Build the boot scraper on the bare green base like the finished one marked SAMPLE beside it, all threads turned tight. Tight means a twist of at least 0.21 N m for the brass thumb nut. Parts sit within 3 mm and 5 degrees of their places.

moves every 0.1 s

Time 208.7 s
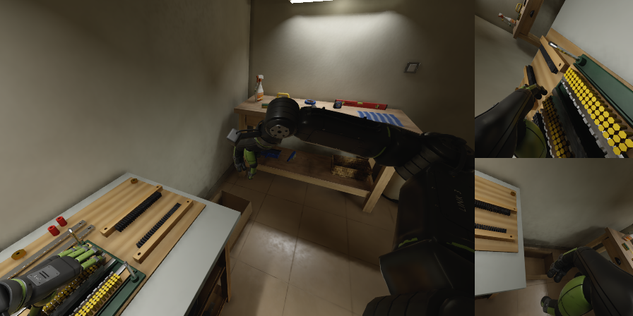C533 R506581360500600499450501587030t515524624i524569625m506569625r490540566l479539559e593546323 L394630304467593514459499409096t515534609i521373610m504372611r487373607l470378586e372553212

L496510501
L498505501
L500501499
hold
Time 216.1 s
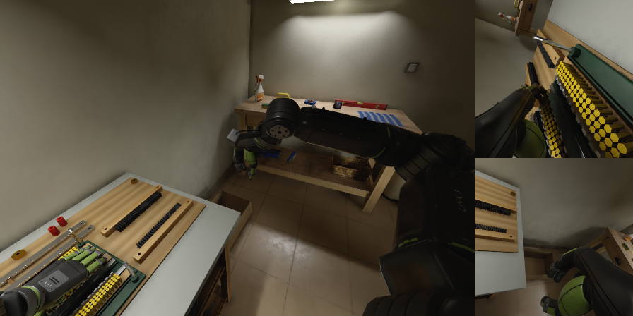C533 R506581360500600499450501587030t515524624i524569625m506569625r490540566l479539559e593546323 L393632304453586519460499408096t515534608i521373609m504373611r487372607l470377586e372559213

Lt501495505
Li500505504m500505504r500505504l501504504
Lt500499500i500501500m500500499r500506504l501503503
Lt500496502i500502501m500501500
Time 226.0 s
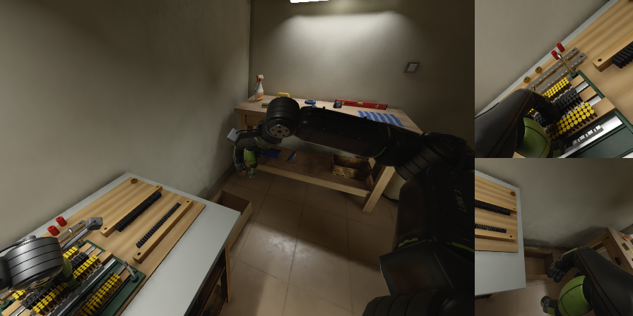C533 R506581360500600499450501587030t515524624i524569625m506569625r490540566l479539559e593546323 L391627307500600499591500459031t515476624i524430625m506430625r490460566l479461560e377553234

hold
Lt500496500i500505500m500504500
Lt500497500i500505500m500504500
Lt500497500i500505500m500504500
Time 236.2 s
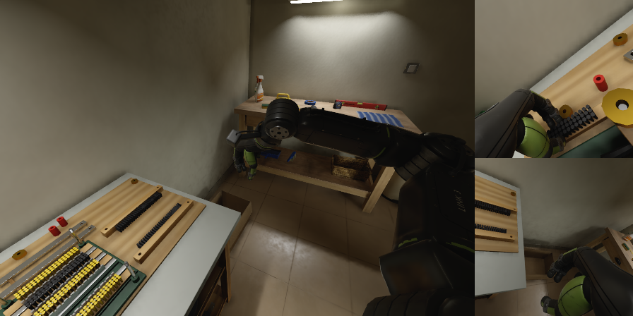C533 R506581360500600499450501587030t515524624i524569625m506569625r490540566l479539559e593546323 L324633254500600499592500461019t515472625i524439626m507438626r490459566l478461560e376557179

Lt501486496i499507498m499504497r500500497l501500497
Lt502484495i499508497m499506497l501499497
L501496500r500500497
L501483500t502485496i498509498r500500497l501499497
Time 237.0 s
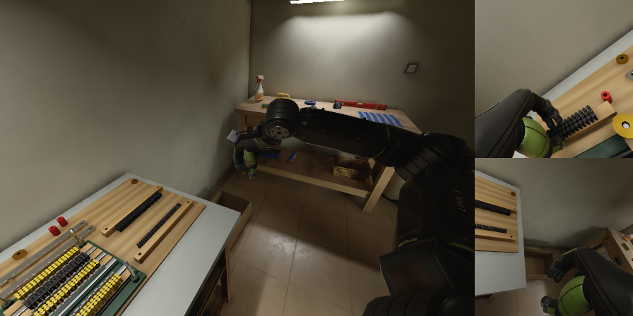C533 R506581360500600499450501587030t515524624i524569625m506569625r490540566l479539559e593546323 L325615254500600499592500461016t514470624i524440626m506439625r490460560l479460554e378556175

L508450504m500506498r500499497l500499498
L518457510500500501500
L530469516
L538484520501500501500
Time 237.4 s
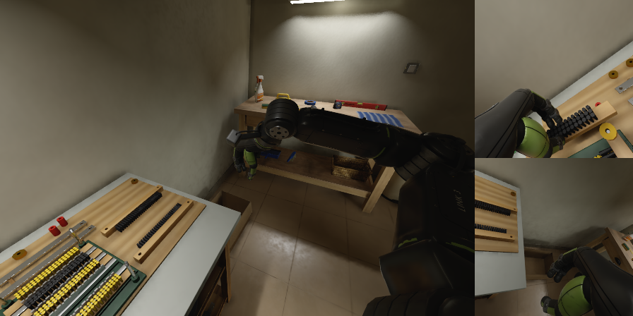C533 R506581360500600499450501587030t515524624i524569625m506569625r490540566l479539559e593546323 L334596260499600500592501461016t514470624i524440626m506439625r490459557l478459552e378554175

L544495524r500499499l500499499
Re499500500 L546500524501500501500e495491516
L545501524501501501500
L545501524501501501500
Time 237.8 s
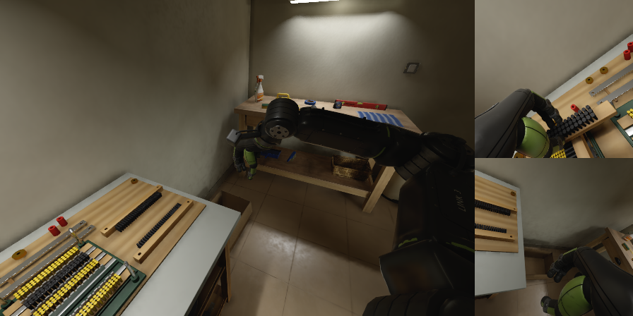C533 R506581360500600499450501587030t515524624i524569625m506569625r490540566l479539559e593546323 L354596271497600502592504460016t514470624i524440626m506439625r490458556l478458551e375551181

L546502525501500501500
L546501525502500501500
L545502524e495487535
L545505524501501501500e497486541
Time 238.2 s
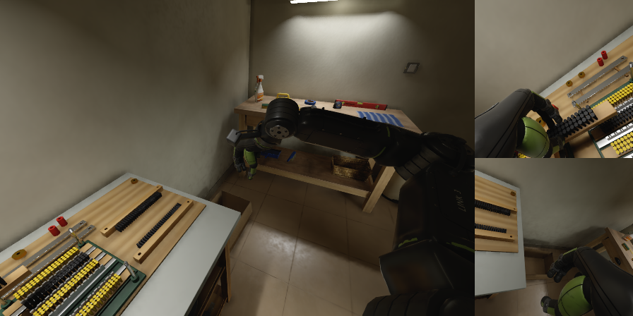C533 R506581360500600499450501587030t515524624i524569625m506569625r490540566l479539559e593546323 L374598282495600504592506460016t514470624i524440626m506439625r490458556l478458551e373546196

L544509523e499490545
L542517521501500500500e501496546
L539523521502500500500e503501546
L537527520501500501500e506506549
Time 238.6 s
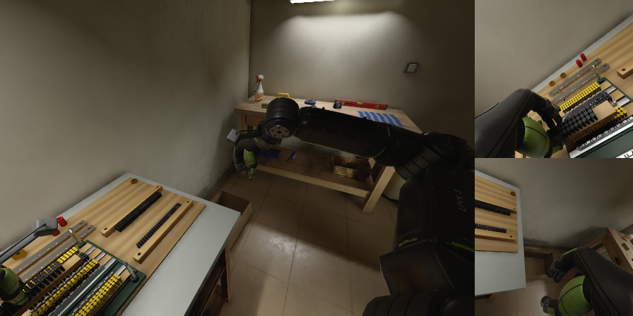C533 R506581360500600499450501587030t515524624i524569625m506569625r490540566l479539559e593546323 L392606292494600506591508460016t514470624i524440626m506439625r490458556l478458551e373544216

L535527519501500501500e509509548
L531524516e510510541
L524518512501501500500e510509531
L513509505
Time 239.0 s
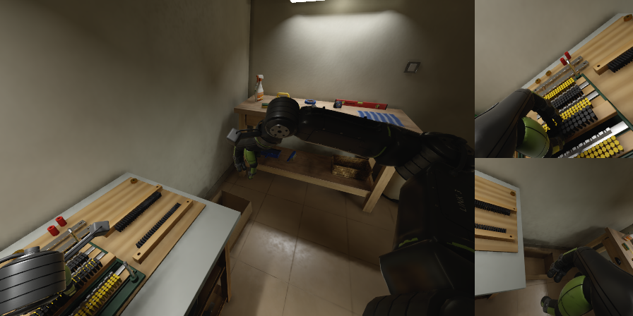C533 R506581360500600499450501587030t515524624i524569625m506569625r490540566l479539559e593546323 L403615299493599507591510460016t514470624i524440626m506439625r490458556l478458551e377547234

L504502500501500500500
hold
L499498498500500500500
L499500499
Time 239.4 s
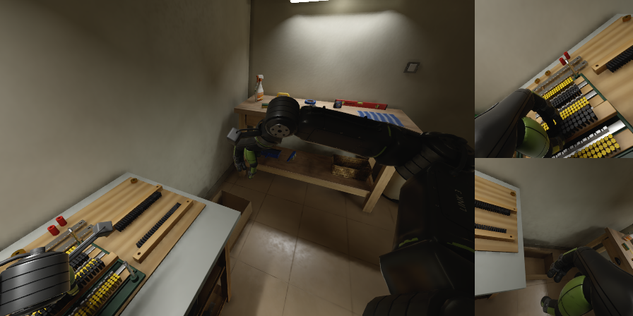C533 R506580360500600499450501587030t515524624i524569625m506569625r490540566l479539559e593546323 L404615299492599508591510460016t514470624i524440626m506439625r490458556l478458551e378548235

L497507502501499500500
L495514503502498500500
L496517502501498500500
L499517500
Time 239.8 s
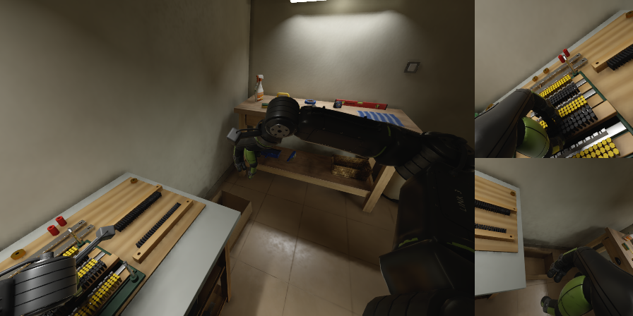C533 R506581360500600499450501587030t515524624i524569625m506569625r490540566l479539559e593546323 L402622301492599509592510462016t514470624i524440626m506439625r490458556l478458551e378551236

L500513499
L500507498
L501502496
L502501493
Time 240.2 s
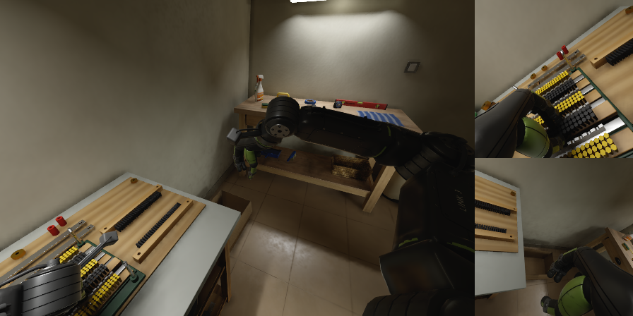C533 R506581360500600499450501587030t515524624i524569625m506569625r490540566l479539559e593546323 L403625300492599509592511462016t514470624i524440626m506439625r490458556l478458551e378554237

L501501496498500500500
L500502500495500500500
L498502501494500497500
L497501501496500494500e499497497
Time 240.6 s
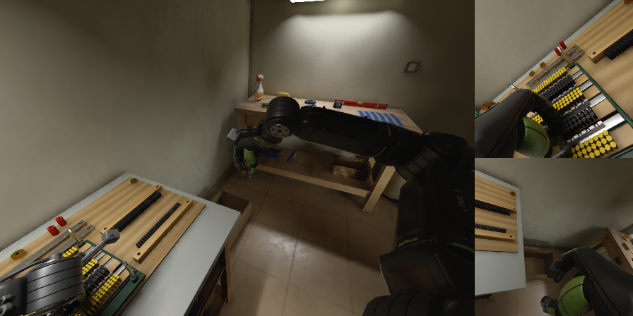C533 R506581360500600499450501587030t515524624i524569625m506569625r490540566l479539559e593546323 L402626300495600502592505462016t515470624i524440626m506439625r490458556l478458551e378554237

L497500501498500495500
L498499501499500497500
L499499500499500498500
hold
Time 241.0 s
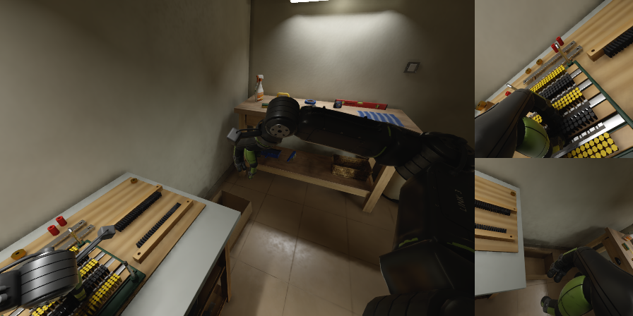C533 R506581360500600499450501587030t515524624i524569625m506569625r490540566l479539559e593546323 L402627300500600500592500462016t515470624i524440626m506439625r490458556l478458551e378553237

hold
hold
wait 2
L499499498
hold
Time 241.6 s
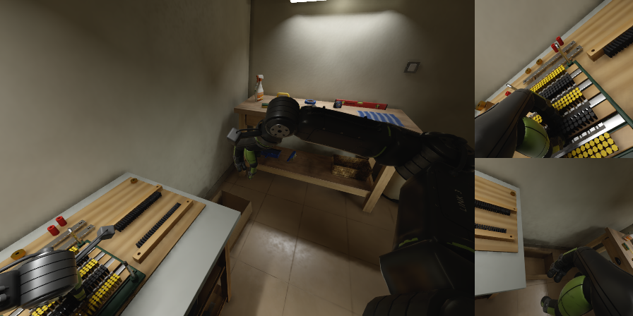C533 R506581360500600499450501587030t515524624i524569625m506569625r490540566l479539559e593546323 L402627300500600500592500462016t515470624i524440626m506439625r490458556l478458551e378553236

hold
hold
L501499499
hold
hold
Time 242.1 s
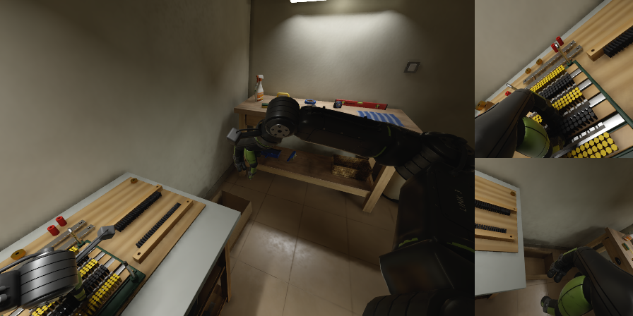C533 R506581360500600499450501587030t515524624i524569625m506569625r490540566l479539559e593546323 L402627300500600500592500462016t515470624i524440626m506439625r490458556l478458551e378553236

hold
Lt500493498i499504499m500503499
L500499499500499500500t501500500i500501500m500501500
Lt500502500i500498500m500498500
L499497500t500504500i500496500m500496500
L492488504501501500500t500506500i500491500m500492500r500501502l500501501
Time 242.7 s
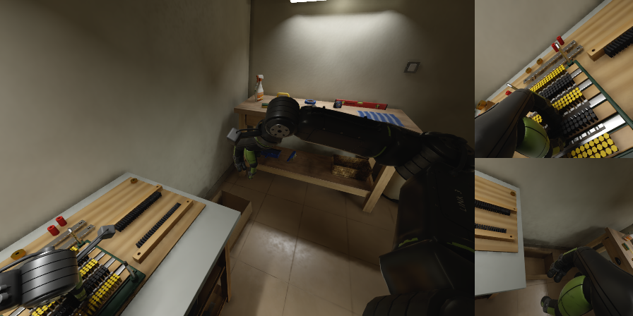C533 R506581360500600499450501587030t515524624i524569625m506569625r490540566l479539559e593546323 L402627301500600500593500462021t514473624i524437626m506437625r490458556l478458551e378553237

L481480509t500505500i500492500m500494500r500503503l501503503
L468484517t501501500i500496500r500501506l500501504e497490492
L458494522500501500500r500501504l500501503e499494496
L452499525r500501503l500499504e500500500
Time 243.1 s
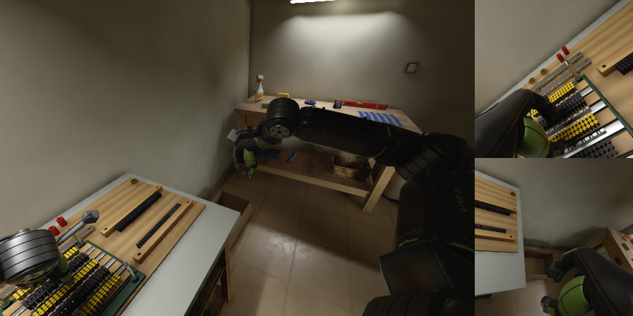C533 R506581360500600499450501587030t515524624i524569625m506569625r490540566l479539559e593546323 L392622307500600500592500461031t515477624i524430626m506431625r490460561l478460554e377550234

L452500525500501500500r500500502l501501504e501502503
L453498525r500500502l501501504
L454501524501501501500r500500502
L458512522r500500502
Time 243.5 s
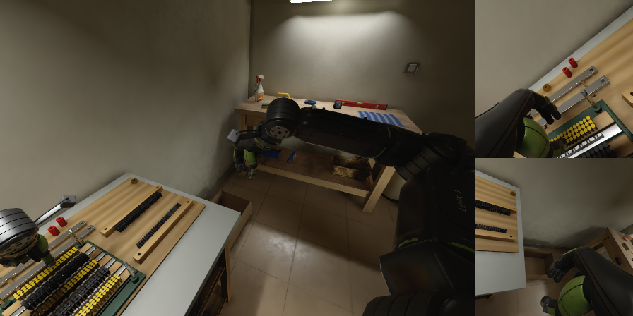C533 R506581360500600499450501587030t515524624i524569625m506569625r490540566l479539559e593546323 L368622319500600500592500460030t515476624i524431626m506431625r490460564l479461559e378552236

L463523520501501500500
L472527516r500499501
L481526510
L491516504
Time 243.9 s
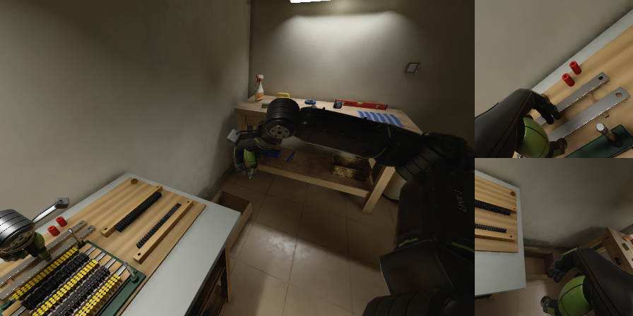C533 R507581360500600499450501587030t515524624i524569625m506569625r490540566l479539559e593546322 L355633326500600500591499459030t515476624i524431626m506431625r491460565l479461559e381560242

hold
L500499499
hold
hold
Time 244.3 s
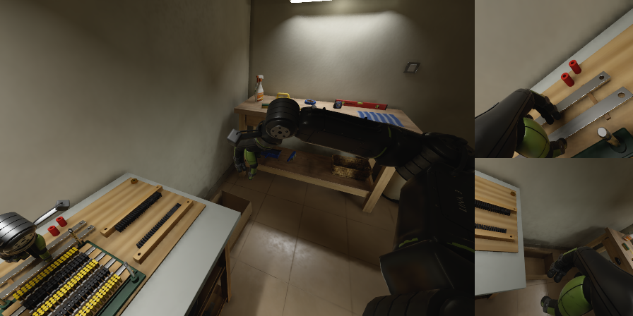C533 R507581360500600499450501587030t515524624i524569625m506569625r490540566l479539559e593546323 L354634327500600500591500459030t515476624i524431626m506431625r491460566l479461559e381561243

hold
hold
L502500499499500501500t500499500i500501500m500501500
L503500500e503498505
Le503496506
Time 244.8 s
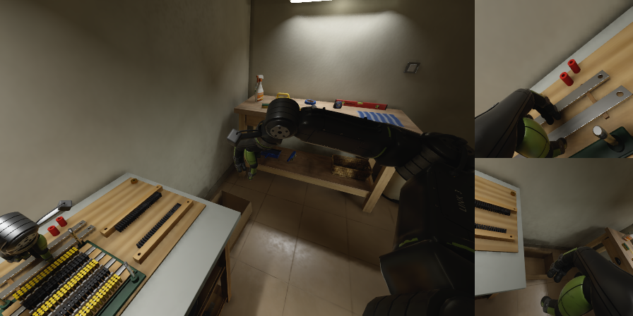C533 R507581360500600499450501587030t515524624i524569625m506569625r490540566l479539559e593546323 L354635327499600499591501459029t515475624i524431626m506431625r491460566l479461559e382560244

hold
hold
hold
L501504498
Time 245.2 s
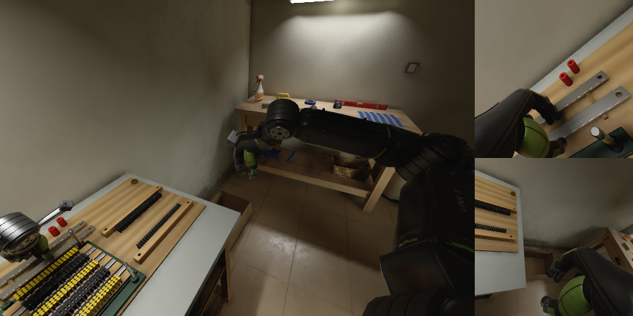C533 R507582360500600499450501587030t515524624i524569625m506569625r490540566l479539559e593546322 L355635327499600499591500459029t515475624i524432626m506431625r491460566l479461559e382560244

L501508497499500499500
L500510498
L500509499
L500506499
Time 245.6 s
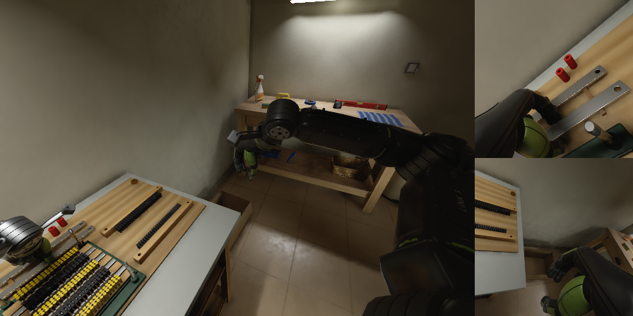C533 R507582360500600499450501587030t515524624i524569625m506569625r490540566l479539559e593546323 L355640327500600498591499459029t515475624i524432626m506432625r491460566l479461559e383563245

hold
hold
hold
Lt500496500i500507499m500504500
hold
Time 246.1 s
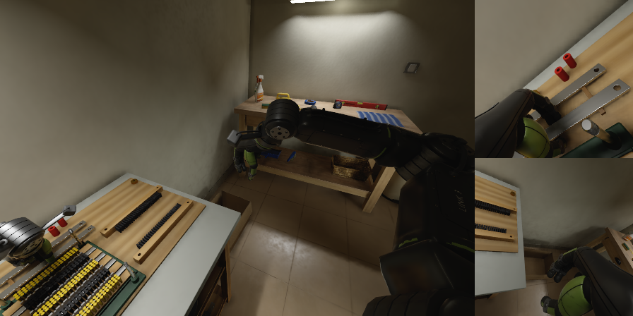C533 R506582360500600499450501587030t515524624i524569625m506569625r490540566l479539559e593546323 L355640327500600498591499459026t515474624i524433626m506433625r491460566l479461559e383563246

Lt500496500i500506500m500505500
Lt500496500i500499500m500505500
Lt500501500m500505500
Lt500494499i499505499m500502499
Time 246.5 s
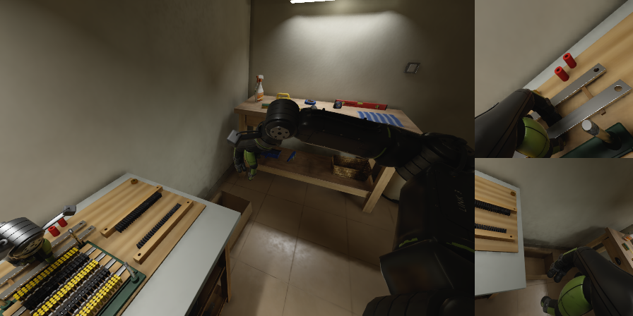C533 R507582360500600499450501587030t515524624i524569625m506569625r490540566l479539559e593546323 L355640327500600498591499459020t515472625i524436626m506437626r491460566l479461559e383563245

Lt501481494i498511497m500508496r500500498l500499498
Lt503468487i498516494m499513493r500500497l501500497
L500496498t504467486i498516494m499514493l501500497
L501481498500501500500t504467486i497517494m499515493r500500497l501500497
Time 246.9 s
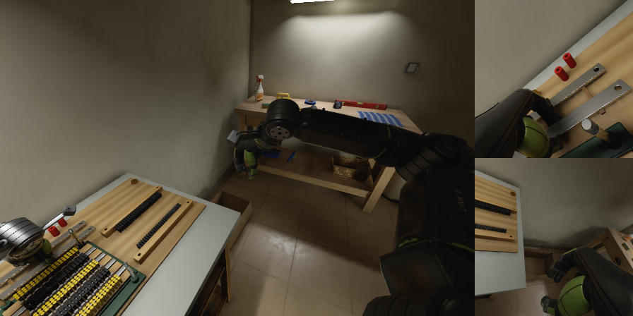C533 R507582360500600499450501587030t515524624i524569625m506569625r490540566l479539559e593546322 L355640327500600498591499459016t515470624i524439625m506438625r491460563l479461557e383563245

L501463497501502500500i497517494r499500497
L503450494501505500500l500500498
L505446491500508500500r500500497l500500498
L507448489500510500500e492474480
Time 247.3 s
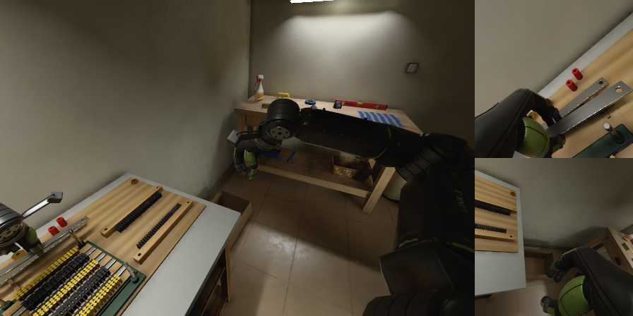C533 R507582360500600499450501587030t515524624i524569625m506569625r490540566l479539559e594546322 L356621325500600499588500452016t515469624i524439625m506438625r490460560l479461554e379554238

L508454487500512500500r500499497l500499498e493476478
L509472485499515500500
L511489482500518500500
L512498482500519500500t504468486r500499499l500499499
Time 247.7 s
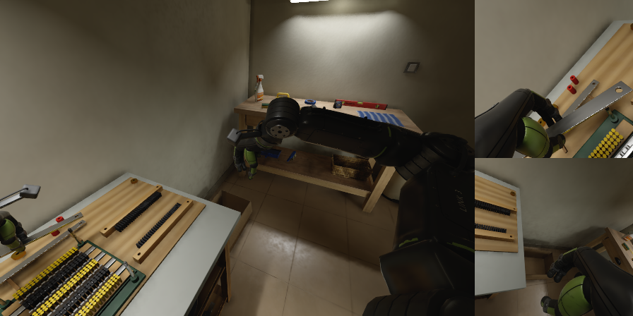C533 R507581360500600499450501587030t515524624i524569625m506569625r490540566l479539559e593546323 L359608320499600498577500437016t515469624i524439625m506438625r490459557l479460552e375547226

L511499482500519500500
L512498482500518499500
L512498481500518499500r499499499l500499499
L512498481500519500500
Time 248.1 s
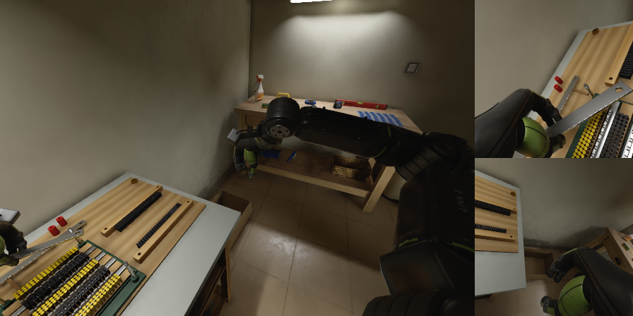C533 R507581360500600499450501587030t515524624i524569625m506569625r490540566l479539559e593546323 L365608311499600499553499415016t515469624i524439625m506438625r490458556l478459551e372548215

L512498482500519500500
L512498482500518500500e499499479
L512499482501518500500
L512498482500519499500
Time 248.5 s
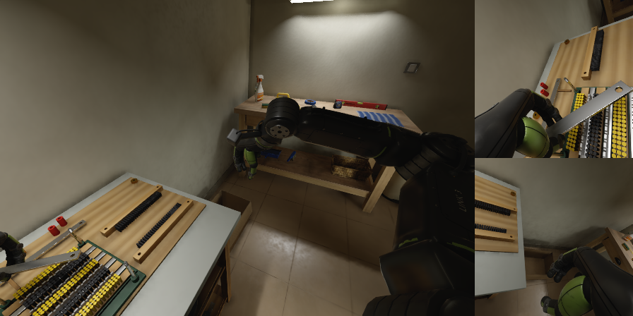C533 R506581360500600499450501587030t515524624i524569625m506569625r490540566l479539559e593546323 L370608303498600500527500404016t515469624i524439625m506438625r490458556l478458551e372549205

L512499482500519499500
L512498482500519500500
L512498482500518500500
L512499482500518500500
